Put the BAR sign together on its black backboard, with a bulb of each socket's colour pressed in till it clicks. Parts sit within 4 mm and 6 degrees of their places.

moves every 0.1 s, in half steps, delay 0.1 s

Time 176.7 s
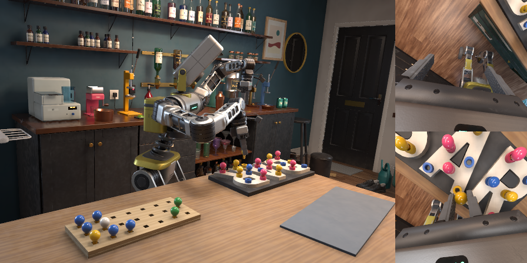C512 R561599601525597500502499400025e510562539 L569555693500600500469500405110e537513757

R504528508502500498500
R500514500
hold
R500500500
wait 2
R500506500
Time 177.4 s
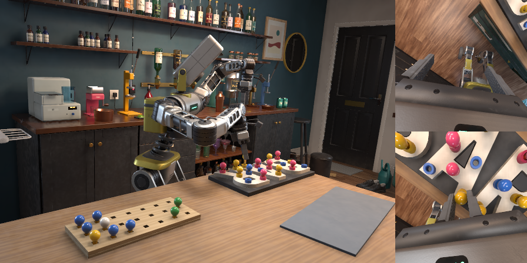C512 R562604603526597501502500400025e512565541 L568555693500600500469500405110e537513757

R500512500
R500516500
R500516500
R498518500
R500520498
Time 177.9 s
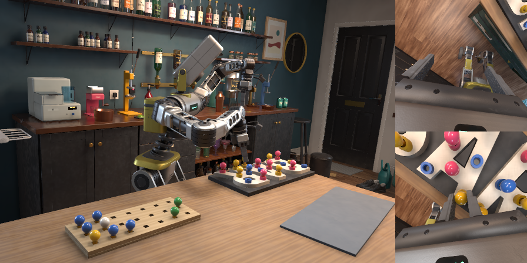C512 R562607603526597501502500400025e512566541 L568555693500600500469500405110e537513757

R500524500
R500532500
R500542500
R500548498
R500532498
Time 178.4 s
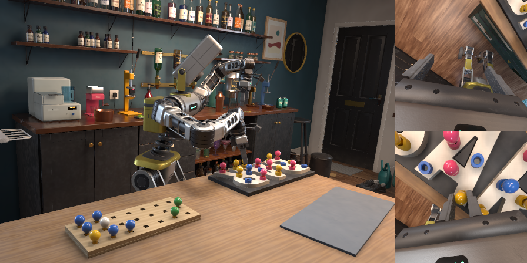C512 R562609603529596500502500400025e511568541 L568555693500600500469500405110e537512757

R500516498
R500512498
hold
hold
hold
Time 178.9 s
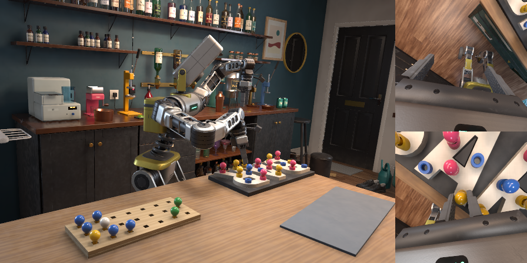C512 R562609603527596501502500400025e511568541 L568555693500600500469500405110e537513757

R500506498
R500504498
R502502498
R502502498500500502512
hold
R500502500
hold
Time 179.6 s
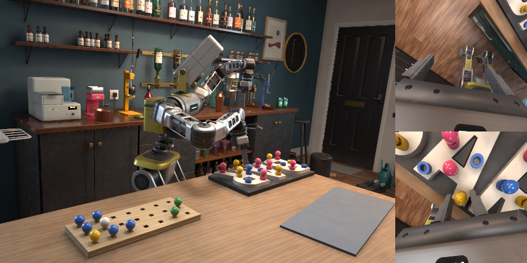C512 R562609602526597501502500400037e511568541 L569555693500600500469500405110e537513757

R500496502
R500482500
R498464496
R489454476498502500500
R478456453498506500500
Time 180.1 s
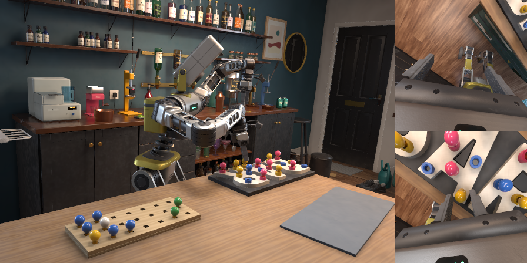C512 R561604602526597501502500400037e512566541 L569555693500600500469500405110e537512757

R467468431500518498500
R461482417500530498500
R454494408500532498500
R452500402500530498500
R450500400500530498500
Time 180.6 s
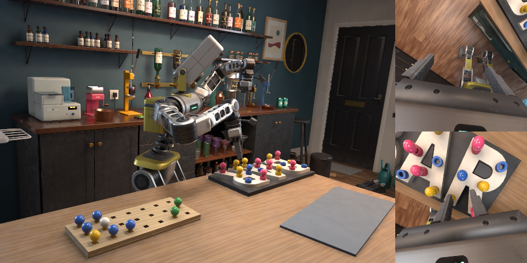C512 R551598581527596495480500402037e494562531 L569555693500600500469500405110e537513757

R450500402498530500500
R448500402498528500500
R448500402498528498500
R446500404498530498500
R444500404498530498500
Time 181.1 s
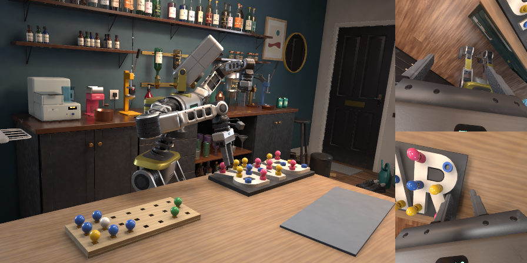C512 R537598554526595486454500411037e464559527 L568555693500600500469500405110e537513757

R444500404500528498500e409484519
R442500404498528498500e417488523
R442500406498530498500
R440498408498530498500
R438500408498528500500
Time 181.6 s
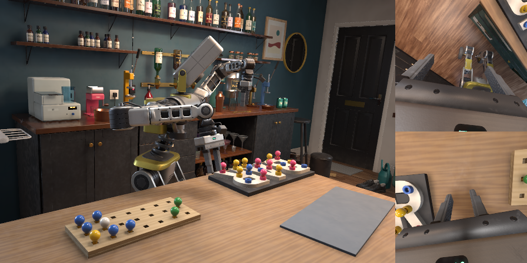C512 R522598528523595479432500427037e439554532 L568555693500600500469500405110e536513757

R436500408498528500500
R436500408498530500500e459496524
R437500410498530498500
R435500410498528498500
R433500410496528500500
